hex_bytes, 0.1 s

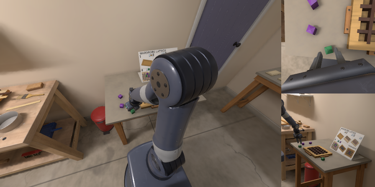R -60 588 393, -17 95 25, 82 0 58, 41. Base. Camera 653, 0 73 68, 100 0 0

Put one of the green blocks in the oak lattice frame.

7EF800855800800800983800800800
